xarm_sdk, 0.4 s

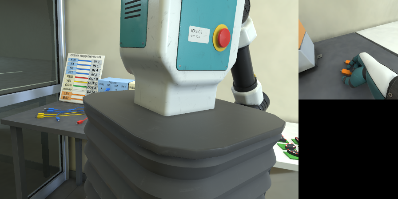R 403 -592 14, 61 -7 -79, -12 -99 0, 16, tips 16 25 125, 15 69 125, 6 44 74, -10 40 66, -22 39 59. Base. Camera -348 295 395, 79 -58 -23, -58 -81 6
arm.set_servo_cartesian([402.7, -592.0, 14.1, -179.8, -38.1, -6.9])
arm.set_gripper_position(146)
arm.move_thumb(16.2, 25.0, 124.8)
arm.move_index(15.4, 69.3, 125.4)
arm.move_middle(6.2, 43.7, 73.8)
arm.move_ring(-9.9, 40.4, 65.8)
arm.move_little(-21.7, 39.3, 59.5)
base.move(0.0, 0.0, 0.0)

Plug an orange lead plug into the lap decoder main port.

arm.set_servo_cartesian([402.3, -592.1, 13.1, -179.9, -38.1, -7.0])
arm.set_gripper_position(69)
arm.move_thumb(15.4, 31.1, 124.8)
arm.move_index(15.5, 64.3, 125.4)
arm.move_middle(6.3, 43.3, 73.8)
arm.move_ring(-9.9, 40.4, 65.3)
arm.move_little(-21.5, 39.3, 59.6)
base.move(0.0, 0.1, 0.0)
